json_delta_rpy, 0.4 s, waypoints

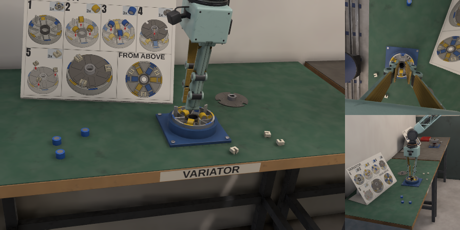R 857 294 91, 6 3 -100, 100 -4 5, 25. Camera -11 604 529, 84 -26 -47, -25 -96 7

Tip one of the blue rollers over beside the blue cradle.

{"arm": {"position": {"x": -2.9, "y": 117.9, "z": -1.6}, "rotation": {"roll": 10.5, "pitch": -9.0, "yaw": -13.1}, "grip": 0.17}}
